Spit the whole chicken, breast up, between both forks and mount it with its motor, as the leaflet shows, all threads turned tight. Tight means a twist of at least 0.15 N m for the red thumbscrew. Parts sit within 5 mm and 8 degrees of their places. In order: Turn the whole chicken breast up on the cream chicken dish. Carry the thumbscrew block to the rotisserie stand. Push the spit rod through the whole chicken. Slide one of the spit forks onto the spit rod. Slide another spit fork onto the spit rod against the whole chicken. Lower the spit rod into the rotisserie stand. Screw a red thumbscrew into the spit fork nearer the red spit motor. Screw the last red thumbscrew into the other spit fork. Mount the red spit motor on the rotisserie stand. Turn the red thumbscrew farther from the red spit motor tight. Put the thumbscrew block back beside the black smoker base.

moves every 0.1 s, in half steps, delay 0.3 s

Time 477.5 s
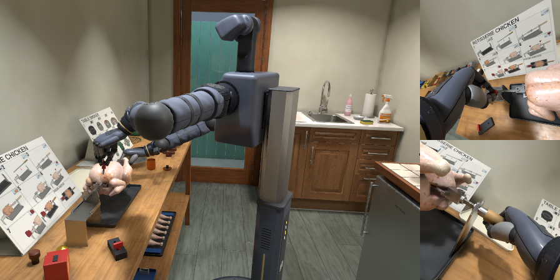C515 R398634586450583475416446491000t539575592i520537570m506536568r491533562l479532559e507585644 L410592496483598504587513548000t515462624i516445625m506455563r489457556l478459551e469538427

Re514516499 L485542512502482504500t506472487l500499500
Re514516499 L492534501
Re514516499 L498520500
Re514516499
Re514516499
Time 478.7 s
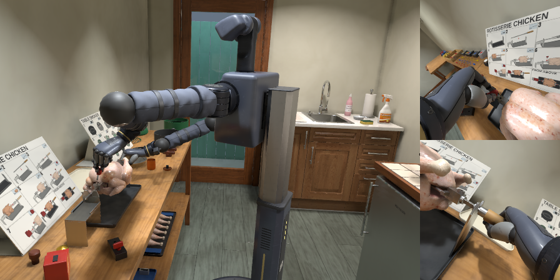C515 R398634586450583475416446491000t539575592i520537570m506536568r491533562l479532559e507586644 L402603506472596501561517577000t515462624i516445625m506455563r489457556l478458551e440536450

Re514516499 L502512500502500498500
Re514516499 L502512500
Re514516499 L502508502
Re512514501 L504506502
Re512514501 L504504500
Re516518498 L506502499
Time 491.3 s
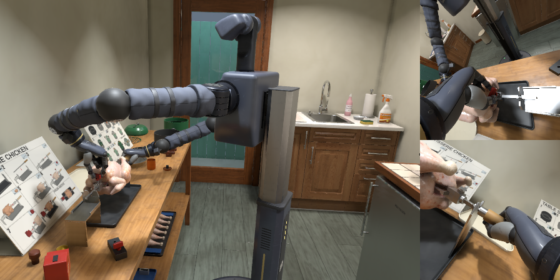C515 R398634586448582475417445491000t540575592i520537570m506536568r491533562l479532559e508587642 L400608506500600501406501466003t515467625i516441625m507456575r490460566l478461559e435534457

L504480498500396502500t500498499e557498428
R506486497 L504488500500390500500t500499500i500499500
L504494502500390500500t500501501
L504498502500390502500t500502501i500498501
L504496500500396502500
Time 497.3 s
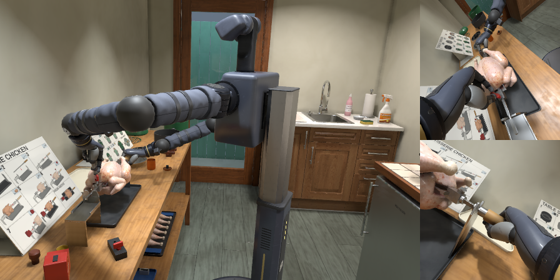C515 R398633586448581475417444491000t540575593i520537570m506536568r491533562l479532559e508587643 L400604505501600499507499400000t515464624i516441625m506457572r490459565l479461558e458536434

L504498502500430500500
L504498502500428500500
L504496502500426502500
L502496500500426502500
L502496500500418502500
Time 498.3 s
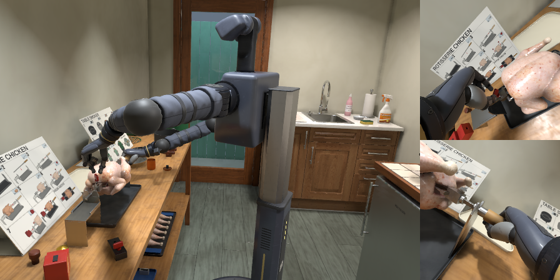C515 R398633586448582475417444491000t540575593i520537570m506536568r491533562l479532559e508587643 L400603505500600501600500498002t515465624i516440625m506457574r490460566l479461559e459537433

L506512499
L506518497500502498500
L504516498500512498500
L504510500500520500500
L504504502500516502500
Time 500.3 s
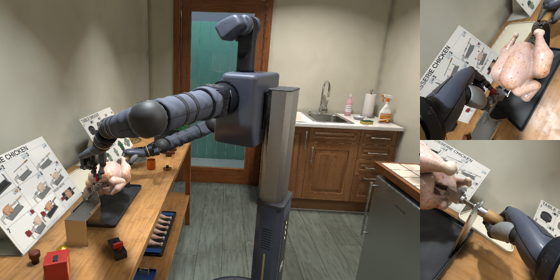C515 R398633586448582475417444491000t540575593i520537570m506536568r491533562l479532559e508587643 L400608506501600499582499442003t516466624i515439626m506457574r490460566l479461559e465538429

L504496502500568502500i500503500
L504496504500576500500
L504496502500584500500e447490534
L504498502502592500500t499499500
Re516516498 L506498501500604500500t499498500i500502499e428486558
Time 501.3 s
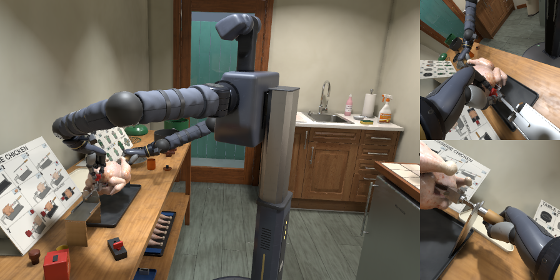C515 R398634586448582475417445491000t540575593i520537570m506536568r491533562l479532559e508587643 L400608505500600500446500416003t515467625i516441626m506457575r490460566l479461559e445535445

L504486502498516500500
L504478500498454502500t498497499i500501499
L506476497500414502500t498497499
L506480497500396502500i499500500
L504490498500392500500t500499500i499499501e569502427
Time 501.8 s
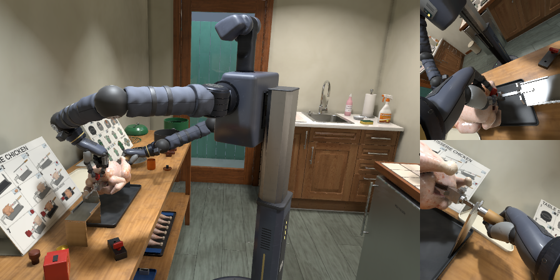C515 R398634586448581474417444492000t540575592i520537570m506536568r491533562l479532559e508587643 L400607506501600500403500474002t515467625i516441625m506457575r490460566l479461559e434533459

L502496502500390500500t501501501i499498501e575506428
L504498502500390502500i500499500
L504496502500396502500t501502500
L504496500500406502500
L504498500500416502500
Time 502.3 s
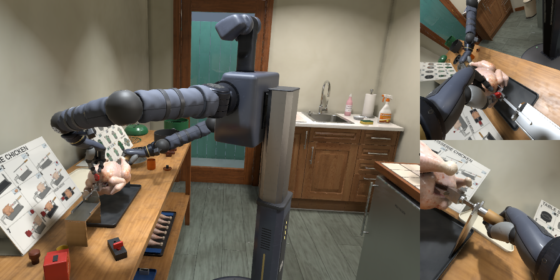C515 R398633585448581474417444491000t540575593i520537570m506536568r491533562l479532559e508587643 L400604506501600499463500407000t514464624i516441626m506457575r490460566l479461559e449534441

L504498502500422502500
L504496504500426502500
L504496502500428502500
L504498502500428500500
L504498502500428500500
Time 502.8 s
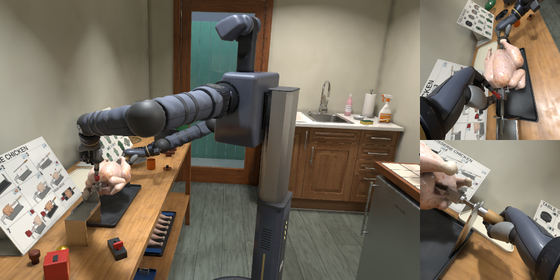C515 R398633586448581475417444491000t540575593i520537570m506536568r491533562l479532559e508587643 L400604505500600499547499412002t515466624i516441625m506457575r490460566l479461559e464538429

L502498500500428502500
L502496500500420502500
L502496500500410502500
Re516516498 L502496502500404502500e426482548
L502498502500396500500
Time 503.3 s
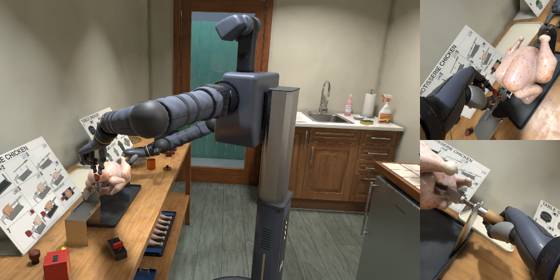C515 R398633586448581475417444491000t540575593i520537570m506536568r491533562l479532559e508587643 L400604505500600499592499460002t515466624i516441625m506457575r490460566l479461559e465538429

L500496500498406500500
L504504500498444500500
L504510500498480500500
L506516497498500498500
L506516499500510498500
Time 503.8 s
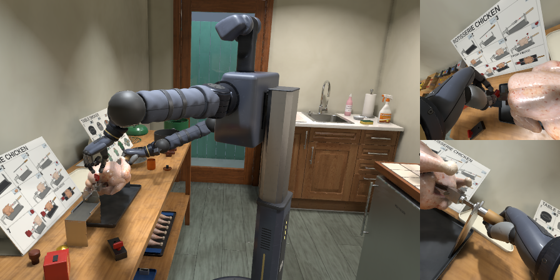C515 R398633586448582475417444491000t540575593i520537570m506536568r491533562l479532559e508587643 L400604506500600501589500545002t515466624i516441625m506457575r490460566l479461559e447534442

L504512500500516500500
L504506502500518500500
hold
hold
hold
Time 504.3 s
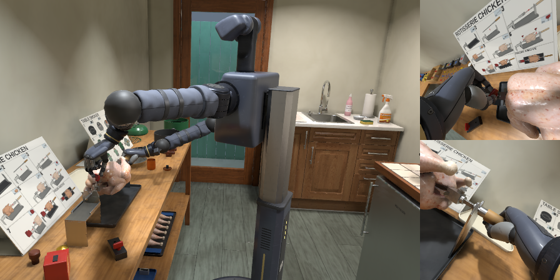C515 R398633586448581475417444491000t540575593i520537570m506536568r491533562l479532559e508587643 L400608505500600500588500547002t515466624i516441625m506457575r490460566l479461559e446534444

L504498500500548500500
L504500500500594502500
L506498497500600502500
L506496499500590502500
R506488497474500497500 L502496502502584502500t499499500i500501500
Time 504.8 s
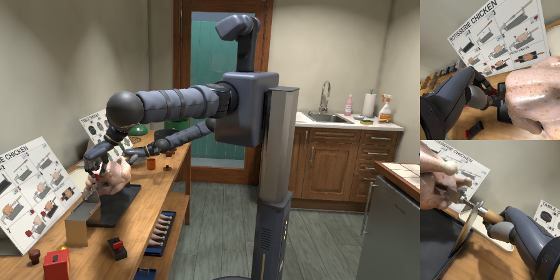C515 R397634586448581474417444491000t540575593i520537570m506536568r491533562l479532559e508587643 L399608506501600500595499530003t515466624i516440625m506457575r490460566l479461559e450535440

L502496502502576500500
L504496502500568500500
L504498500500564502500i500502500
L504498500500564502500t499498500
L504496502500566500500
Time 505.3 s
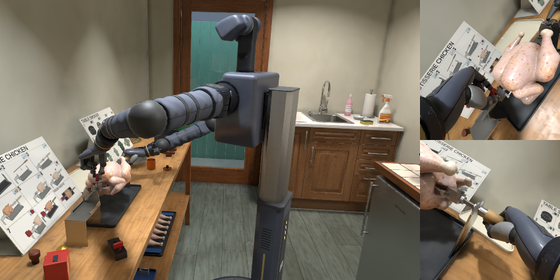C515 R398633586449582474417445491000t540575593i520537570m506536568r491533562l479532559e507586643 L400608505500600500586499449003t516467625i515439626m506457575r490460566l479461559e465538429

L504498502500566500500
L504498502500570500500t498499499i500503499
L504496502500578500500
L504496504500586500500e445488536
L504498502500596500500
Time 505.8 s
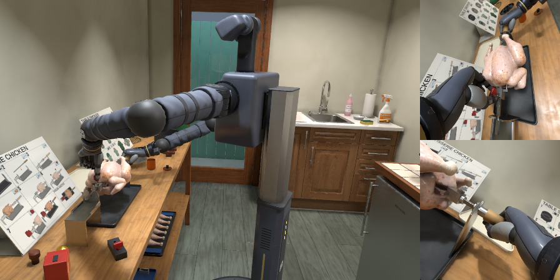C515 R398633586449582475417445491000t540575593i520537570m506536568r491533562l479532559e507586643 L400608505500600499542499409003t516466625i515439626m506457575r490460566l479461559e463537430

Re518516498 L504498502500606500500t499498500e424484562
L506496501500612500500i500503499
L504496502500614502500e430488578
L504498502500614500500t499497499
L504496500498612500500i500502499
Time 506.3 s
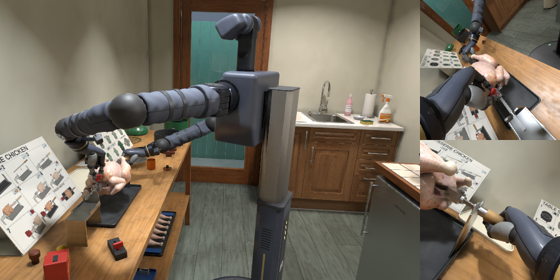C515 R398633586448582475417445491000t540575593i520537570m506536568r491533562l479532559e508586643 L400609505500600500459500409003t515467624i516440626m506457575r490460566l479461559e447535442

L504492502498564500500
L504484502498494500500t499497499
L506478497498440502500t499497499e526492461
L506476497500408502500e548490437
L504482498500394502500i500501500
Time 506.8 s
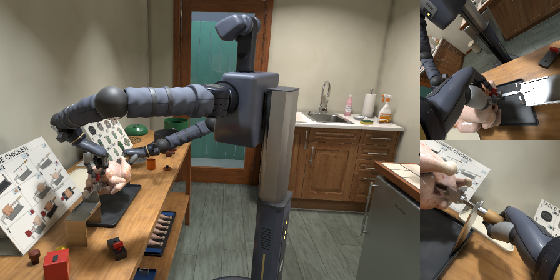C515 R398634586449582474417445492000t540575593i520537570m506536568r491533562l479532559e508586643 L400608506500600500403500477002t515466625i516441625m506457575r490460566l479461559e433534459

L504492500500390500500t501501500i500499500
L504496502500390502500t501502501i500498501
L504498502502390502500
L504496500502398502500
L504496500500410502500
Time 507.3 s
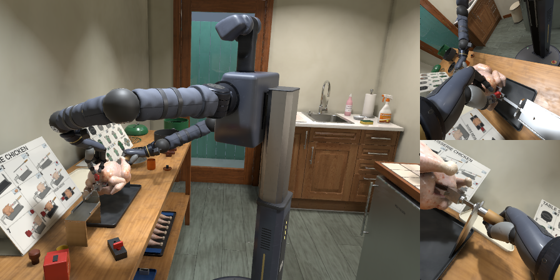C515 R398634585449582474417445491000t540575593i520537570m506536568r491533562l479532559e508586643 L400604505500600499450499413000t514464624i516442625m506457575r490460566l479461559e446533443

L504498502500418502500
L504498502500424502500
L504496502502430502500
L504496502502432500500
L504498502500430500500
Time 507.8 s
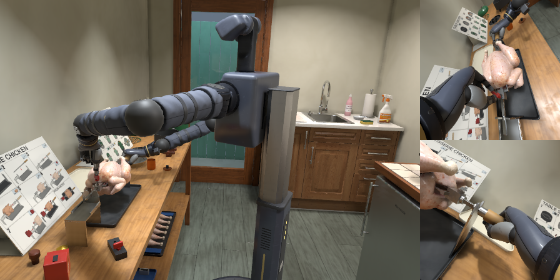C515 R398634585449582474417445491000t540575593i520537570m506536568r491533562l479532559e507586643 L400604505500600499538499407002t515466625i516441626m506457575r490460566l479461559e463537430

L502498500500430500500
L502498502500428500500
L502496502500420502500
L502496500500412502500
Re518518498 L502498500500404500500e425482548
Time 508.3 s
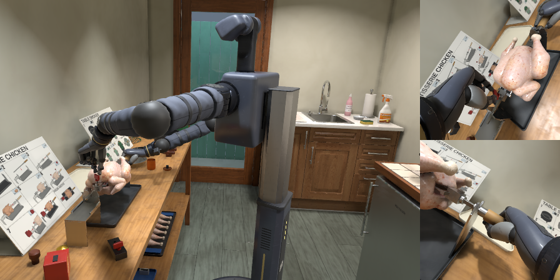C515 R398634586449582474417445491000t540575593i520537570m506536568r491533562l479532559e507586643 L400604505500600500586500450002t515466625i516441626m506457575r490460566l479461559e466538428

L502498502500396500500
L500496500498410502500
L504504500498448500500
L504510500498482498500
L506516499498500498500
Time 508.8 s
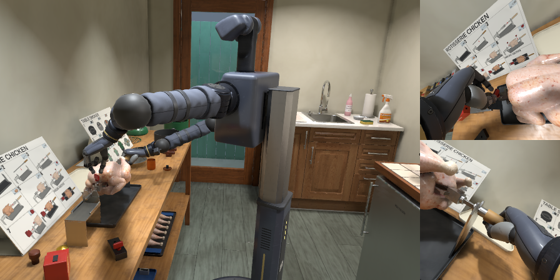C515 R398634586449582475417445491000t540575593i520537570m506536568r491533562l479532559e508586643 L400604505499600501595500532002t515466625i516441626m506457575r490460566l479461559e451534439

L506516499500510500500
L504510500500518500500
L504506502500518500500
hold
L504498500
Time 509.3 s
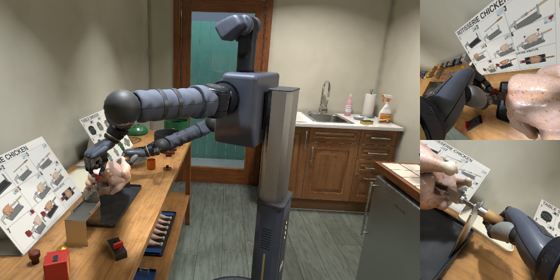C515 R398634586449582474417445491000t540575593i520537570m506536568r491533562l479532559e508586643 L400607505499600500587500550002t515466625i516441626m506457575r490460566l479461559e445534444

hold
hold
L504496502500548500500
L504496502500594498500
L506496499500600500500
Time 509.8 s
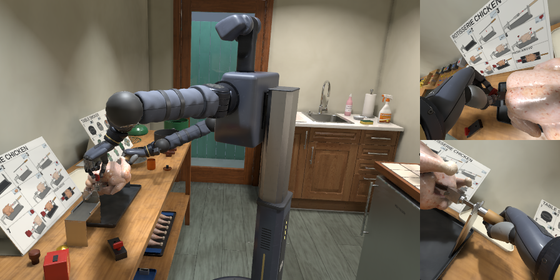C515 R398634586449582474417445491000t540575593i520537570m506536568r491533562l479532559e508586643 L400608505500600500590500543002t515466625i516441626m506457575r490460566l479461559e447535443

R506488497476500500500 L504496500502594502500
L504496502502586502500i500501499
L504496502500576502500i500502499
L504496502500568502500t498499499
L504496500502564500500
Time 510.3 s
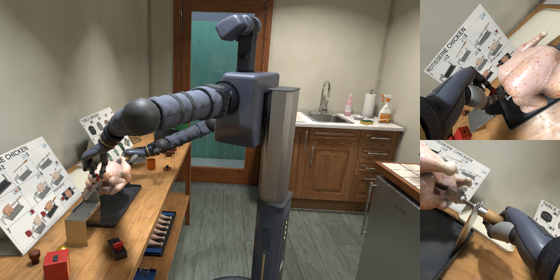C515 R398633585448582474417445491000t540575593i520537570m506536568r491533562l479532559e508587643 L400608505501600500597499475003t516466625i516439626m506457575r490460566l479461559e461537431

L504496500502564500500
L502498502500566502500
L504498502500566502500
L504496502500570500500i500503500
L504496502500578500500t498499500
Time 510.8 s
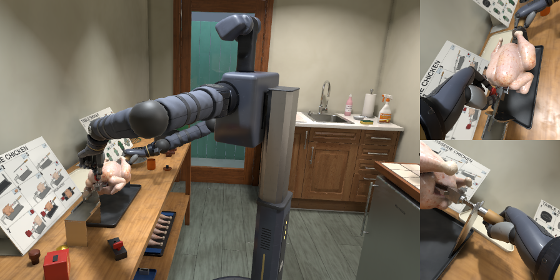C515 R398634586448581474417444491000t540575593i520537570m506536568r491533562l479532559e508587643 L400608505501600500562499421003t516466624i515439626m506457575r490460566l479461559e465538429

L504496502500586500500i500503499
Re516516498 L506496501500598500500t498498500e433488549
L506496501500608500500i500503499
L502496502500612502500i500503499
L504498502500614500500e430494578
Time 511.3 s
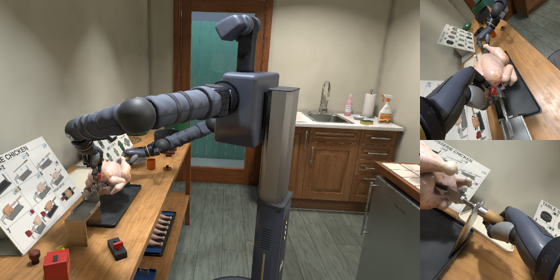C515 R398634586448581474417444491000t540575593i520537570m506536568r491533562l479532559e508587643 L400608505500600499497499400003t515467624i515440626m506457575r490460566l479461559e455537435

L506498501500614500500
L504496502500610500500t498497499
L504490502498558500500
L504482502498488500500e504492496
L504478500498436502500t497496498e530488459
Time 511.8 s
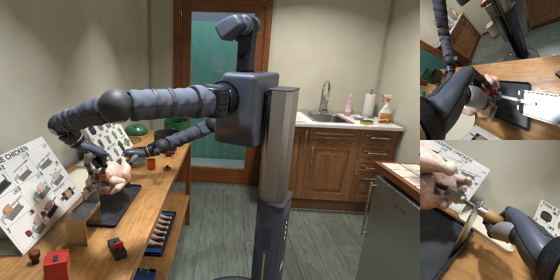C515 R398634586448581474417444491000t540575593i520537570m506536568r491533562l479532559e508587643 L400608505500600501412500453003t515467625i516441625m506457575r490460566l479461559e437535454

L506478497498406502500e548494437
L506484497500394500500e563502425
L504492500502390500500t501500500i500499500
L502496502500390502500t502502501i500498501
L504498500500392502500
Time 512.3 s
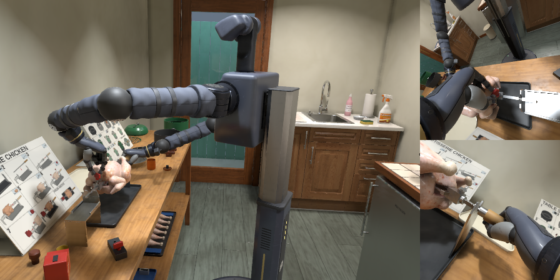C515 R398634586448581473417444492000t540575593i520537570m506536568r491533562l479532559e508588643 L400604506500600499421499439000t513464624i516442625m506457575r490460566l479461559e439533451

L504498500500400502500t501502501
L504498502500410502500
L504496502500418502500
L504496502500426502500
L504498502500430500500
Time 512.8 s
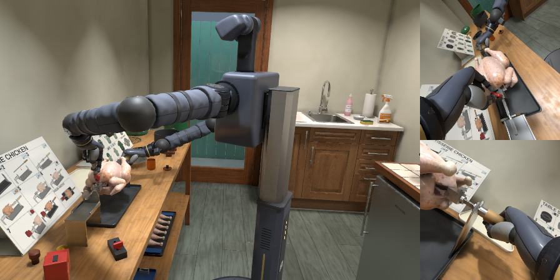C515 R398633586448581474417444491000t540575593i520537570m506536568r491533562l479532559e508587643 L400604505501600499509499400002t515465624i516441626m506457575r490460566l479461559e458536433

L504498502500430500500
L504498502500430500500
L502498500500430500500
L500496500500428502500
L502496502500420502500
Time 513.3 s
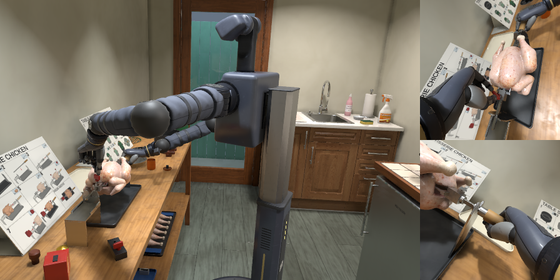C515 R398633586448582475417444491000t540575593i520537570m506536568r491533562l479532559e508587643 L400604506501600499572499430002t515466624i516441626m506457575r490460566l479461559e466537428

L502496502500410502500
Re514518497 L502498500500402500500e425486550
L502498500500396500500
L500496500498414502500
L504506502498452500500
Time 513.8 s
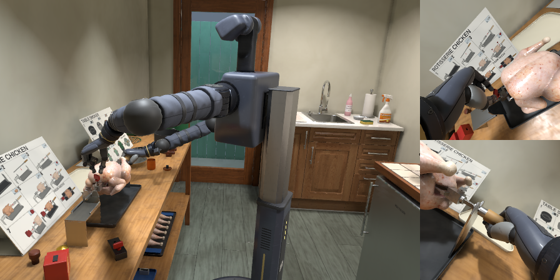C515 R398633586448582475417444491000t540575593i520537570m506536568r491533562l479532559e508587643 L400603505500600500600500496002t515466624i516441626m506457575r490460566l479461559e459537433

L504512500498484498500
L506516497498502498500
L506516499500512500500
L504512502500518500500
L504504502500516500500
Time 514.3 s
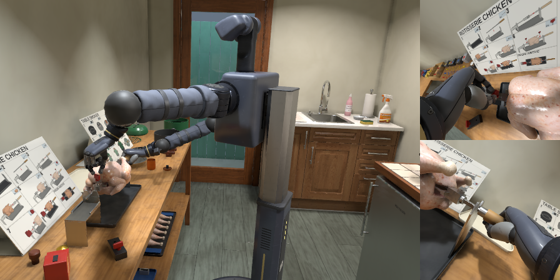C515 R398633586448581474417444491000t540575593i520537570m506536568r491533562l479532559e508587643 L399605506500600500585500553002t515466624i516441626m506457575r490460566l479461559e445534444

L504500502500508500500
Li499500499
hold
hold
hold
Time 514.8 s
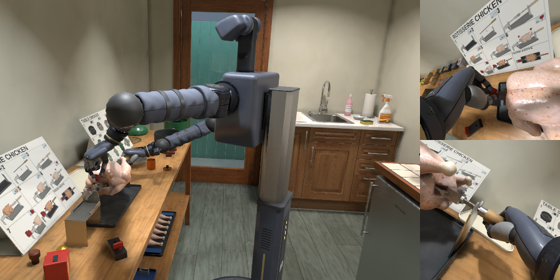C515 R398633586448582475417445491000t540575593i520537570m506536568r491533562l479532559e508587643 L400608505500600500590500543002t515466624i516440626m506457575r490460566l479461559e447535443

L502496500500542500500i500501500
L502498500500586500500
L506496499500598502500
L506496499500594502500
L504498502502584500500
L504498502502574500500t498499500i500503500
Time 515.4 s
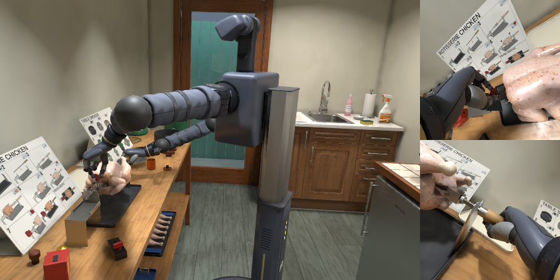C515 R398633586448582475417445491000t540575593i520537570m506536568r491533562l479532559e508587643 L400608505501600499600499504003t516467625i515439625m506457575r490460566l479461559e454536436

L504498502500570500500
L504498502500568500500
L504498502502566502500t498498499i500504499
L504498502500566502500
L504496502500558500500
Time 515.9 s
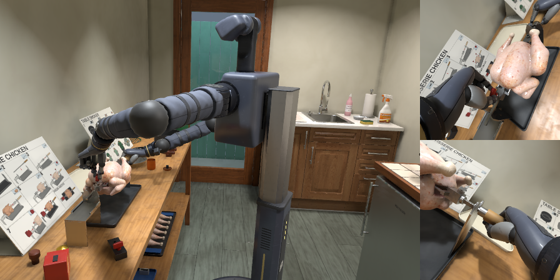C515 R398633586448582475417444491000t540575593i520537570m506536568r491533562l479532559e508587643 L400608505501600499577499436004t516467625i515439626m506457575r490460566l479461559e465538429

L504496502500546500500t497497499
L504498502500538500500i500504498
L504498502500536500500t496496499
L504498502500530500500
L504498502500520500500t495495499
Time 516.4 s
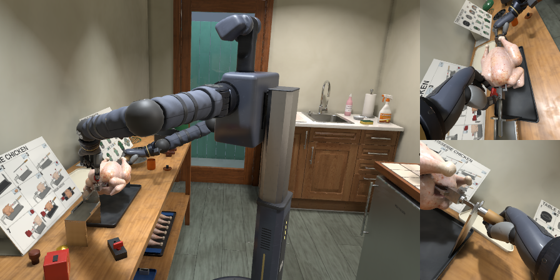C515 R398633586448582474417444491000t540575593i520537570m506536568r491533562l479532559e508587643 L400608505500600499535499406004t517468625i515440626m506457575r490460566l479461559e462537431

L506498501500514500500
L504498502500514500500t494495498
L504496502500514500500t494495498i500505499
L504496502500512502500t494494498i501505499
L504498502500520502500t494494498
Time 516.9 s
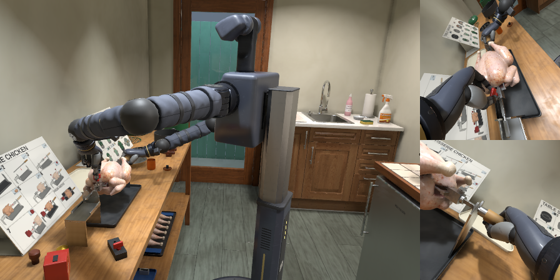C515 R398633586448581474417444491000t540575593i520537570m506536568r491533562l479532559e508587643 L400608505500600500514500401004t517467625i515439625m506457575r490460566l479461559e459537433

L504498502500530500500e477492514
L504498502500528500500
L504498502500520500500i501506498
L504498502500514500500t493493497
L504498502500512500500
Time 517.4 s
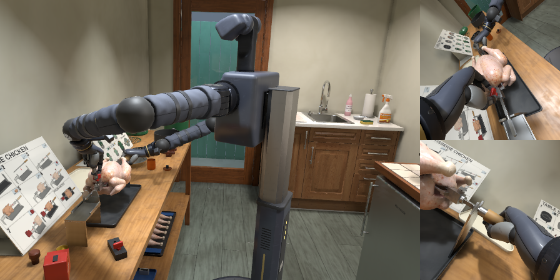C515 R398634586448581474417444491000t540575593i520537570m506536568r491533562l479532559e508587643 L400608505500600500495500400004t516467625i515439626m506457575r490460566l479461559e456537435

L504498502500512500500i501506498
L504496502500514500500
L504496502500514500500t493492498
R504496502498500504500 L504498502500496500500
Lt492491498i501507499
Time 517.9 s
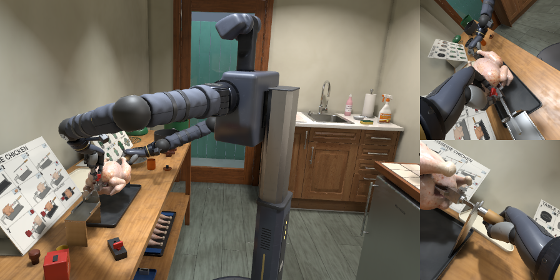C515 R398634586448581474417444491000t540575593i520537570m506536568r491533562l479532559e508587643 L400608505500600500483500402004t516467624i516440625m506457575r490460566l479461559e453536437

Rt499509489i500502496m499503497r499504498
Rt500508490i500501494r499504499 Lt493490497
Rt500509489m498504497 L502496502
Ri500500492r499504499 L502496502500506502500t493490496i501507498
L502494502500518502500
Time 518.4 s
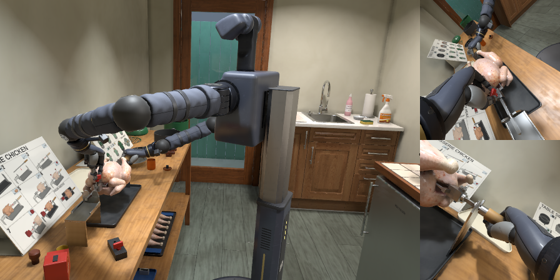C515 R398634586446581478418443489000t541577590i520538569m506536568r491533562l479532559e509587642 L400608505500600500483500401004t515468625i515440626m506457575r490460566l479461559e453536437

Rm500504497r499504498 L500494504500528502500t493490496
L500494504500532502500t493489496i501507497
L500494504500528500500
L500494504500516500500
Lt493488495
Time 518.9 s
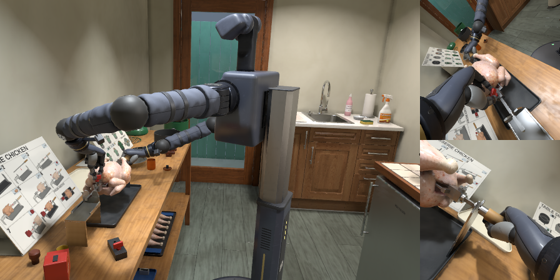C515 R397634586446581478418443490000t542576590i519538569m505536568r490534563l479532559e509588642 L400608505500600500469500405004t515468625i515440626m506457575r490460566l479461559e451536439

hold
hold
L502492504500516500500i501508497
L503492506500532500500t492488496
L503492506500538502500
L503492506500538502500
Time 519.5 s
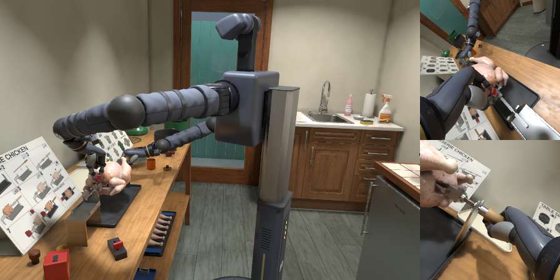C515 R397634586446581478418443490000t542576590i519538569m505536568r490534563l479532559e509587642 L400608505500600500461500408004t516467624i515440625m506457575r490460566l479461559e448537441

L503492506500538500500t491487496i501509498
L502492504500536500500t491487495e475496527
L502492504500524500500e484492518
Lt491487495i502510497
Lt490487495i502511497
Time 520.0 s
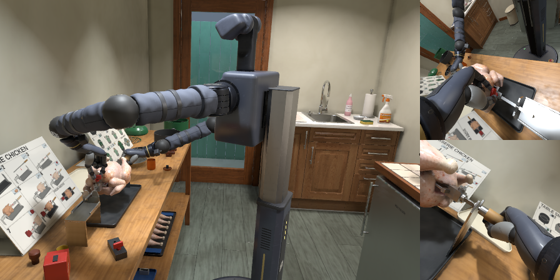C515 R397634586446581478418443490000t542576590i519538569m505536568r490534563l479532559e509588642 L400608505500600500434500425004t516467625i515439625m506457575r490460566l479461559e442537447

hold
L502492504500504502500
L503492506502516502500t489486494
L503492506502528502500i502512496
L503492506500532502500
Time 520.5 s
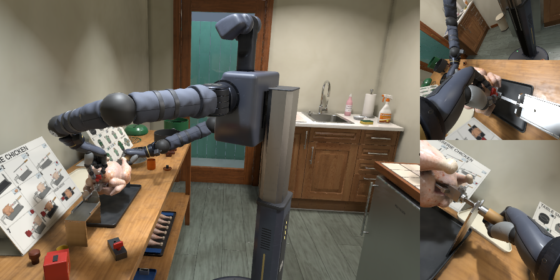C515 R397634586446581478418443490000t542576590i519538569m505536568r490534563l479532559e509588642 L400608505500600500427500432004t516467625i515439626m506457575r490460566l479461559e441537449

L503492506500530502500t488486494
L503492506500520500500t486486494i502513496
L504492504500510500500t484486494
L504494504t483485494i502514495
hold
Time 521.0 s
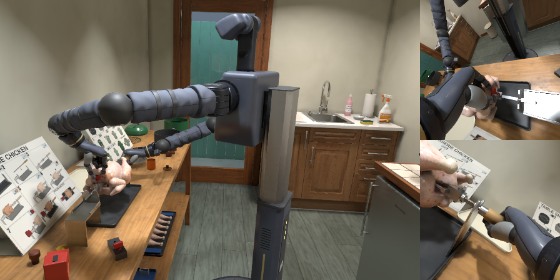C515 R397634586446581478418443490000t542576590i519538569m505536568r490534563l479532559e509588642 L400608506499600500415500448004t520467624i515438626m506457575r490460566l479461559e438537453

L504496500500500500500t482485494
Lt482485493i503515495
L504496502t482485493
Lt481486493i503516494
L504498500500500500500
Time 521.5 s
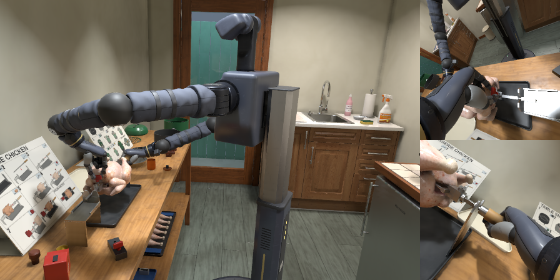C515 R397634586446581478418443490000t542576590i519538569m505536568r490534563l479532559e509588642 L400608505500600500414500449004t520466625i515438626m506457575r490460566l479461559e437537453

Li503517494
Lt480485493
hold
L504498500500500500500i503518494
Lt480485493
Li503519494
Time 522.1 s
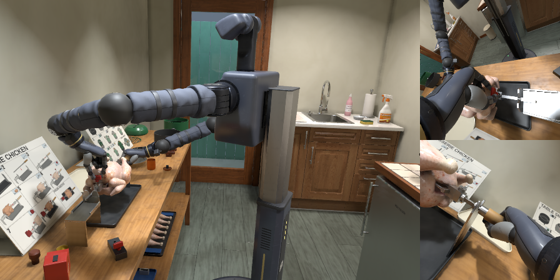C515 R397634586446581478418443490000t542576590i519538569m505536568r490534563l479532559e509588642 L400608505500600501415500448004t519466625i515438626m506457575r490460566l479461559e438537453

Li503519493
Lt480485492
L504496504500492502500t480492493i503513494
L505494506498454502500t479493493i502512494
L505490506500420502500i502510494
L502482504502410502500t482493495i502508496
